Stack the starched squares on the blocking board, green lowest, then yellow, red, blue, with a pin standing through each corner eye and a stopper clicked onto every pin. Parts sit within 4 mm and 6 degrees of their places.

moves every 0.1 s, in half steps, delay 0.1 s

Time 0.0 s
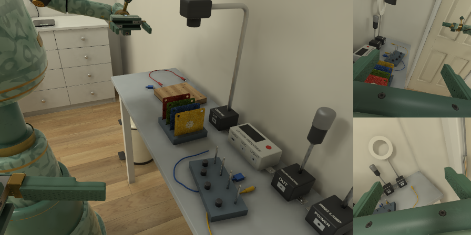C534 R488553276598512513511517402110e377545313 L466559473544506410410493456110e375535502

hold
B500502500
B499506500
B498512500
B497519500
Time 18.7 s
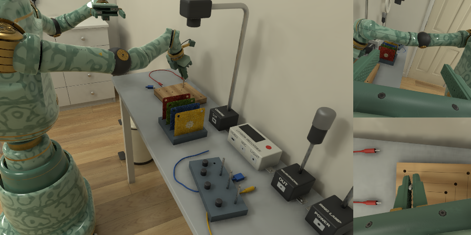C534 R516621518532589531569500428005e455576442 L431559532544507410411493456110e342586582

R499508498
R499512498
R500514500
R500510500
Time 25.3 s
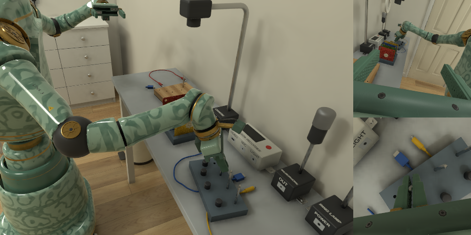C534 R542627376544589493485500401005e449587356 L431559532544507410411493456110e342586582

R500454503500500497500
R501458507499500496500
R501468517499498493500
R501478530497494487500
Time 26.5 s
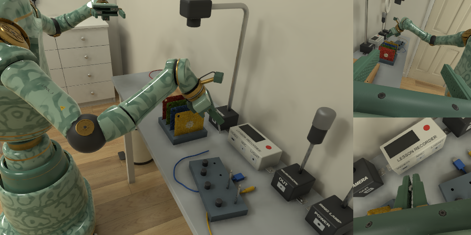C534 R541610415566575505508500400005e453590364 L431559532544507410410493456110e342586582

R489492610502480496500
R488494608500480497500
R485496608500480500500
R485496608501480502500e516508569
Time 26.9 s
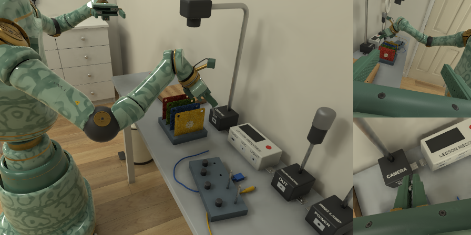C534 R539609439567573515523500403005e457592377 L431559532544507410411493456110e342586582

R485500608500480503500
R484502606498480504500
R481504606499480506500
R478508606499480508500
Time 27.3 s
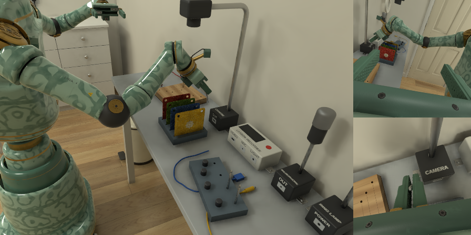C534 R536609463561575524537500407005e461592393 L431559532544507410411493456110e342586582

R478514606496480511500
R477518604493480513500
R475526595491480517500
R474532581488480520500
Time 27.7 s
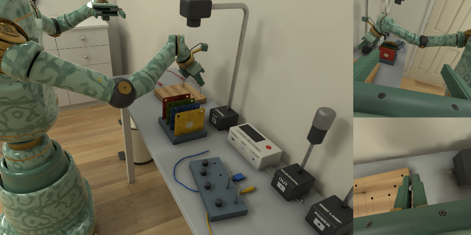C534 R531613486550582529551500414005e463588411 L431559532544507410411493456110e342586582

R477530558489486519500
R485524537493492513500
R492514516495496506500
hold
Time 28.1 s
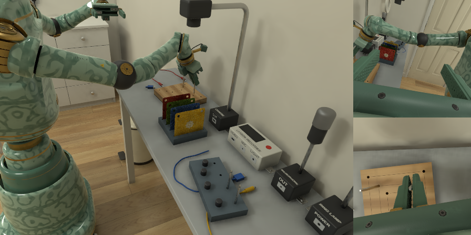C534 R528619498537589527559500419005e461581427 L431559533544507410411493456110e342586582

hold
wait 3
R499500498
R498504501
R498508501
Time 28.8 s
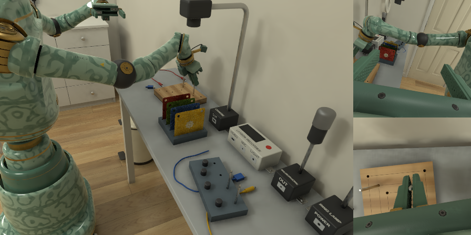C534 R527620498537589527559500419005e461580428 L431559532544507410411493456110e342586582

R498510501
R499510498
R499510498
R499510498
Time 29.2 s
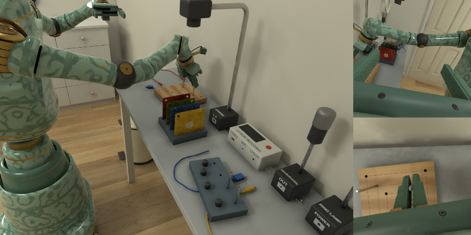C534 R527622498537589526559500419005e461581428 L431559532544507410411493456110e342586582

R500510500
R500510500
R499510498
R499510498
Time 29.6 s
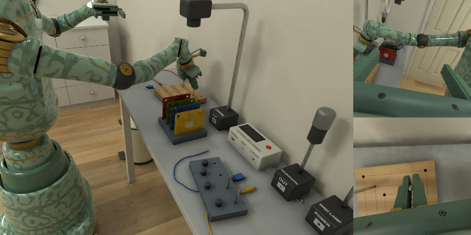C534 R527625498537589526559500419005e460582429 L431559532544507410411493456110e342586582

R500510500
R498510501
R497508500
hold
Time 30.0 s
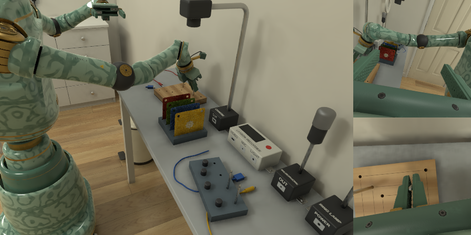C534 R527627498537589526559499419005e460583429 L431559532544507410411493456110e342586582

hold
R500500500501500502519
hold
hold
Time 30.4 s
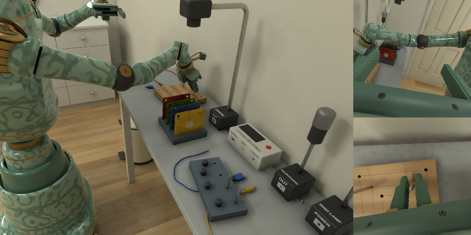C534 R527628498536589527559500419024e460583429 L431559532544507410411493456110e342586582

hold
R499498498
R494486495
R487468490
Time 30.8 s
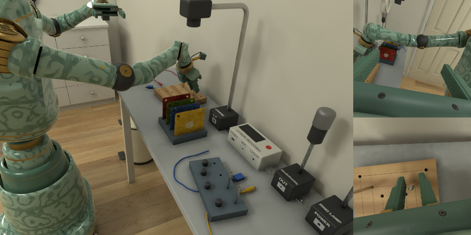C534 R527627498536589527559500419024e460583429 L431559532544507410411493456110e342586582

R482450481
R482442471502504499500
R496450452503510498500
R516468432505516496500
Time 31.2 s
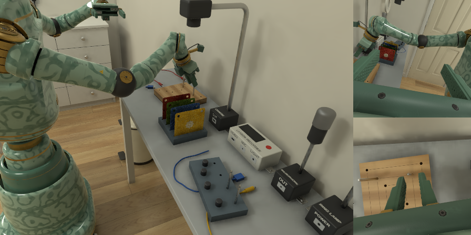C534 R524616493538588527557501418024e462585422 L431559533544507410410493456110e342586582

R530488415506518498500
R539500406506520498500
R541504402503520498500
R541506402502518499500
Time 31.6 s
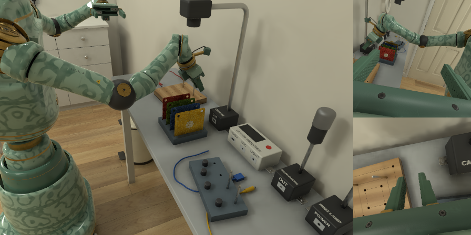C534 R531614474544586525545503411024e463588408 L431559532544507410410493456110e342586582

R536508403502518499500
R532506401502518499500e494510444
R530504398502518499500e491510443
R527504398500518497500
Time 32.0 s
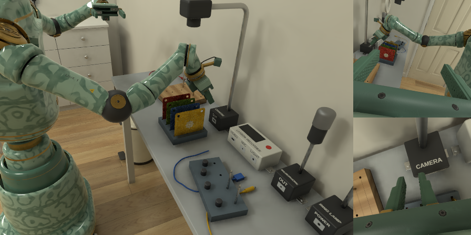C534 R539616452548586520532504405024e463590395 L431559532544507410411493456110e342586582

R523504396499518498500
R520500396500518500500
R513498396500518500500
R510496396500518500500
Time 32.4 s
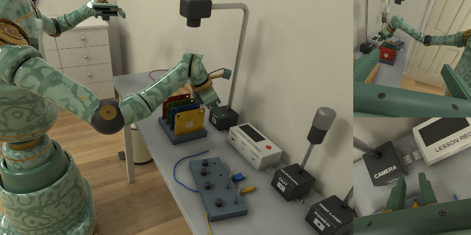C534 R544616430551585513519504402024e461590382 L431559532544507410411493456110e342586582

R506494394498518501500
R502490395498520501500
R494490395500520503500
R489488395500520503500
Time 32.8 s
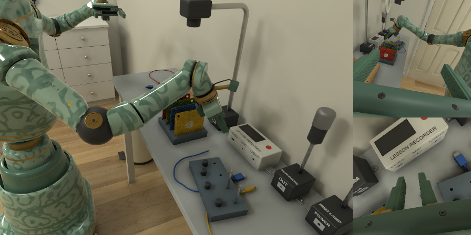C534 R545615406552585506505504400024e457588369 L431559532544507410411493456110e342586582

R484484395498520504500
R481484398496520505500
R480488399496520505500e474482454
R477492399498520507500e475484458
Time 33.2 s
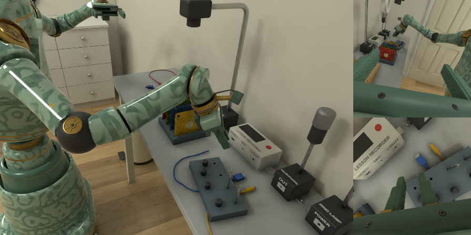C534 R541612383549587497489503401024e452584356 L431559532544507410410493456110e342586582

R481498414499518508500
R486506437499512508500
R493506462499508506500
hold
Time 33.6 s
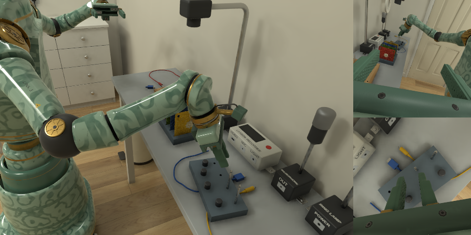C534 R538612367544589491478501402024e447581349 L431559532544507410411493456110e342586582

hold
R500504500
R510522497497500500500
R519540495
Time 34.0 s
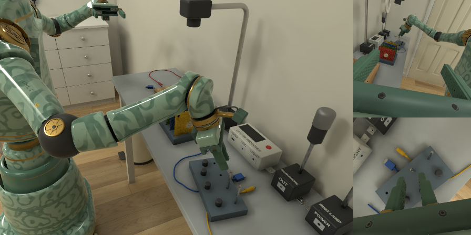C534 R538613366543590490477501403024e447580349 L431559532544507410410493456110e342586582

R522546496
R522546496
R521542494
R518536496
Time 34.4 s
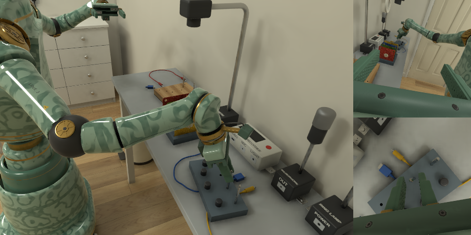C534 R543624364543590490477500403024e449584353 L431559532544507410411493456110e342586582

R509520498
hold
hold
R500498500500500500476
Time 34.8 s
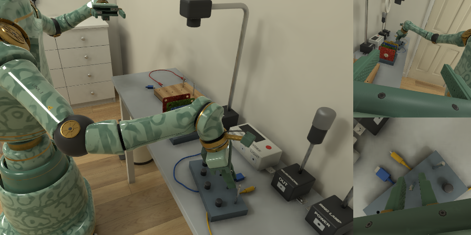C534 R545628364543590489477500403024e450585356 L431559532544507410411493456110e342586582

hold
hold
hold
hold
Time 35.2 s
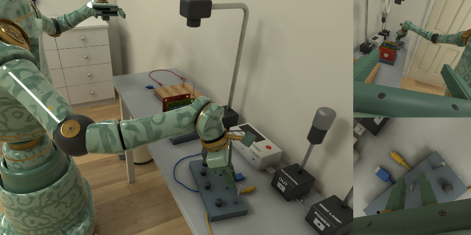C534 R545628364543590489477500403024e450585356 L431559532544507410411493456110e342586582

hold
hold
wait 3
R499478498
R500460500
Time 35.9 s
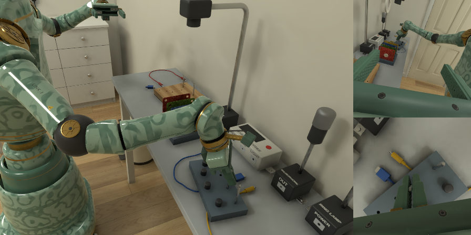C534 R545627364543590489477500403005e450585356 L431559532544507410411493456110e342586582

R501450507499498496500
R502452516497496492500
R506460533495494486500
R507468555492492481500
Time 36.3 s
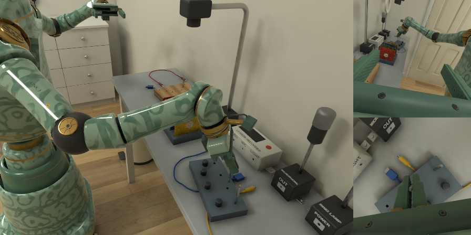C534 R545617367547587489479499402005e451583354 L431559532544507410410493456110e342586582

R506472579492486476500
R502472597493482475500
R497476604496480478500
R491480606496480482500
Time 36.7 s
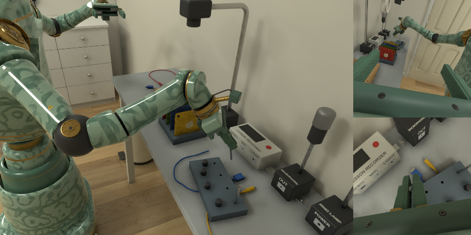C534 R546611385563577490489496401005e450585356 L431559532544507410410493456110e342586582

R487482607497480487500
R484484606500480490500
R480486607499480493500e511522540
R476486605499478493500e512522544
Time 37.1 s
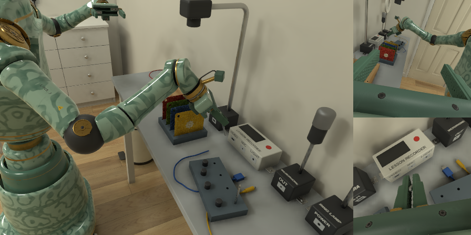C534 R543607409571571499504495400005e452589362 L431559532544507410410493456110e342586582

R473488605501478494500
R469490603500480497500
R466490605500480500500
R464492604500478500500
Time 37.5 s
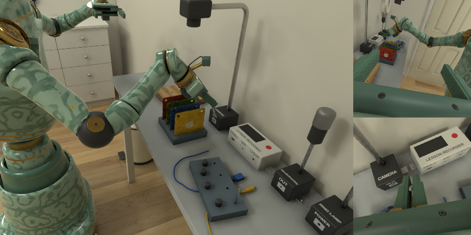C534 R537605432572568510520494402005e455593372 L431559532544507410410493456110e342586582

R462492601500478500500
R457494602501478502500
R455496601501480504500
R453498600499480506500e506508563
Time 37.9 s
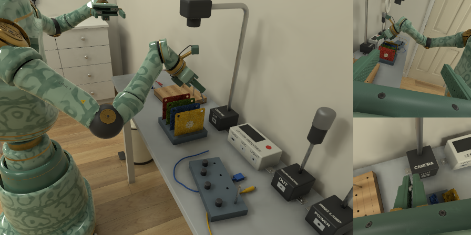C534 R528604455569569522535494407005e458594383 L431559532544507410410493456110e342586582

R452500598498478507500
R448504596497478510500
R446506593497478510500
R443512593497478512500
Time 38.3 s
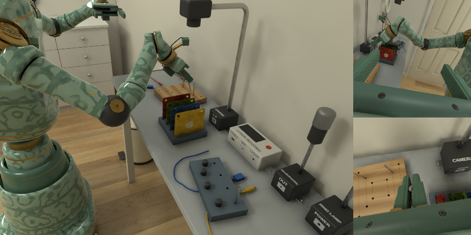C534 R517604477561573531550495414005e460595397 L431559532544507410411493456110e342586582

R440520589494478515500
R438528586491478517500e491498570
R440538580489480519500
R443550570489480521500
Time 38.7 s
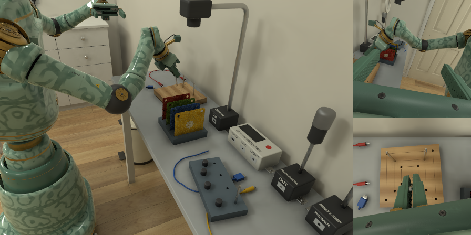C534 R504610497546582535564497424005e459594412 L431559532544507410411493456110e342586582

R455546550489484519500
R469536529491490515500
R483520514496494508500
hold
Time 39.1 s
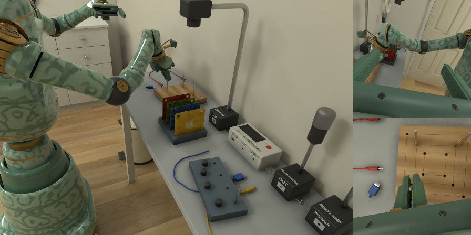C534 R496619506531589532572500431005e457593423 L431559532544507410411493456110e342586582

hold
hold
R500500500
R503506500
R503508500
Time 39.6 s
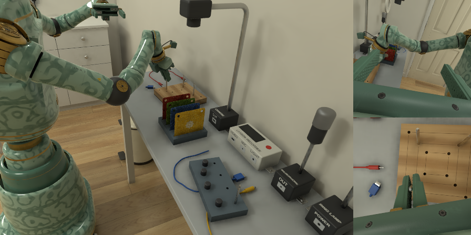C534 R496620507531589533572500431005e456593424 L431559532544507410411493456110e342586582

R500510500
R499510498
R499510498
R500510500
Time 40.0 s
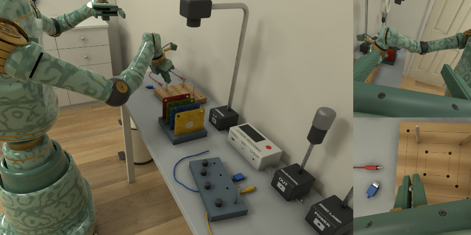C534 R496622507531589533572500431005e456594423 L431559532544507410411493456110e342586582

R500510500
R499510498
R499510498
R500510500
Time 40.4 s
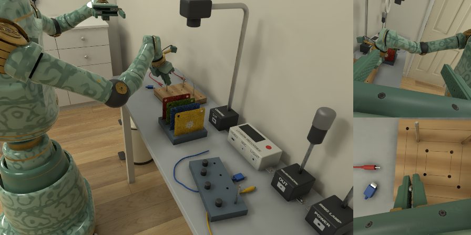C534 R496625507531589533572500431005e455595423 L431559532544507410411493456110e342586582

R500510500
R499510498
R499508498
R500504500
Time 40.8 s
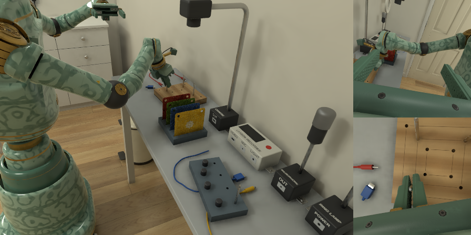C534 R496627507531589533572500431005e455596423 L431559532544507410411493456110e342586582

hold
hold
R500500500500500500519
hold
hold
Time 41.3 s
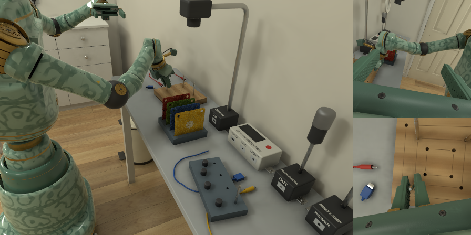C534 R496628507531589532572500431024e455596423 L431559532544507410411493456110e342586582

R494484495
R487464487
R486448478
R485442471500502500500
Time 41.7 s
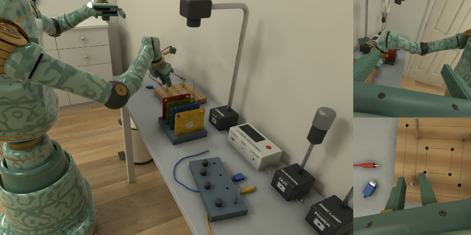C534 R495624506531589533572500431024e455596422 L431559533544507410410493456110e342586582

R494444459498508501500
R506454442498514501500e512496470
R517462424500518500500e512500453
R520470406501522502500e514498436
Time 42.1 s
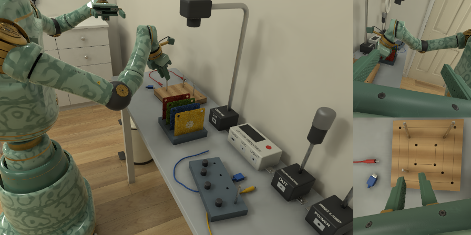C534 R494612497533589531569500427024e458594416 L431559533544507410410493456110e342586582

R521474397500522503500e512496425
R523478393498522501500e510494421
R523482393498520501500
R523488393498520501500
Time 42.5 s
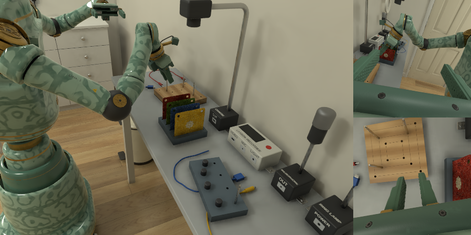C534 R498607475537589526556501417024e461594400 L431559532544507410410493456110e342586582

R526490394500520500500
R528490392500520500500e489490420
R528490392498520501500e487490424
R529492394498520501500e483486427
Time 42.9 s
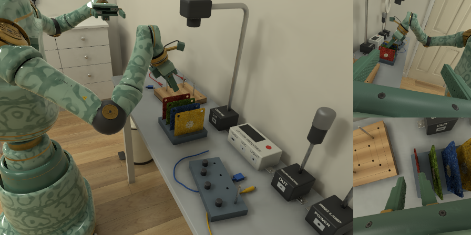C534 R504604452541589521543501410024e460592382 L431559532544507410411493456110e342586582

R530496395498520501500e479486428
R532496394500518500500e476486433
R532496394500518500500e474486437
R533496396498520501500e474484444
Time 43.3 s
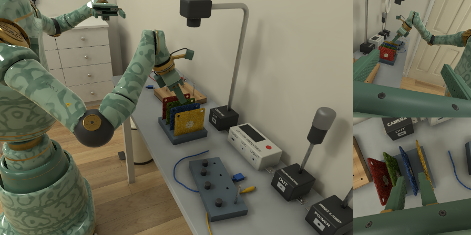C534 R511603429543589515530501405024e455589366 L431559532544507410411493456110e342586582

R533498396498520501500e475486451
R534500397499520498500
R537502398499520498500
R539502396497520500500
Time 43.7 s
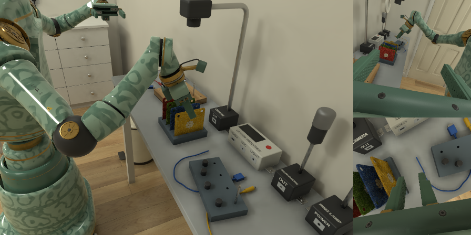C534 R518603406544589508515501401024e449586355 L431559532544507410411493456110e342586582

R538504399498522501500
R539506401500522500500e488494484
R541508400499522498500e493498491
R542514401497524500500e496498495
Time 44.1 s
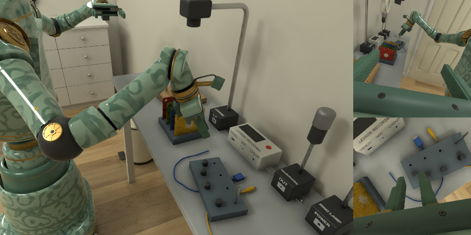C534 R527604383544590501499501400024e445583349 L431559532544507410411493456110e342586582

R543518406497526500500e505498504
R543522408499526498500e510500510
R537526423499524498500
R527526446497520500500
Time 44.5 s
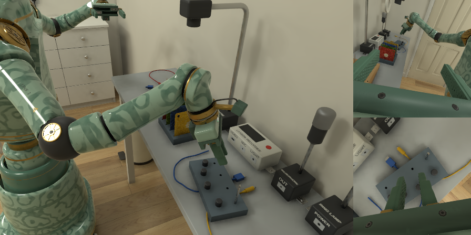C534 R537608362543590492481501402024e447582349 L431559532544507410411493456110e342586582

R515518471497514500500
hold
R500500500
hold
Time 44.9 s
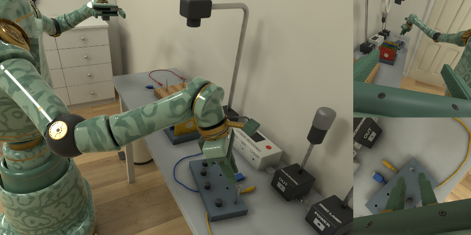C534 R541612354542590487470500405024e448582352 L431559532544507410411493456110e342586582

hold
R507512499
R516534495
R522548493
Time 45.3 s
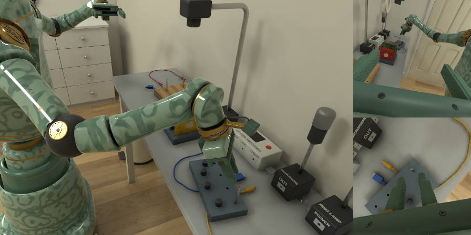C534 R541613354542590486470500405024e449583352 L431559532544507410411493456110e342586582

R522548493
R521546494
R518540494
R512528496
